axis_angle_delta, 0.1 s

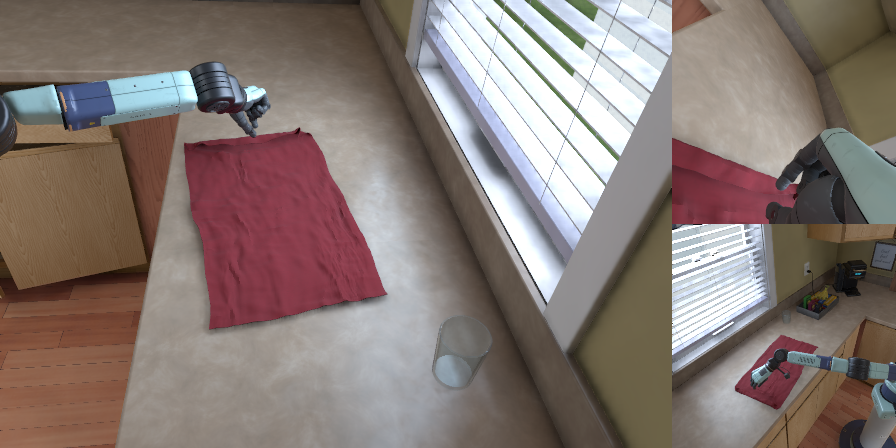R -66 828 976, 7 35 -93, -67 71 22, 5, tips 15 32 124, 16 61 126, 6 44 74, -10 40 66, -22 39 59. Camera 807 187 1614, -51 56 -65, 70 72 7

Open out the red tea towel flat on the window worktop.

position: 0.0 -2.0 -1.3; rotation: -0.14 -0.49 0.86 11.7; gripper: 0.6; thumb: 0.0 0.0 0.0; index: 0.0 0.0 0.0; middle: 0.0 0.0 0.0; ring: 0.0 0.0 0.0; little: 0.0 0.0 0.0
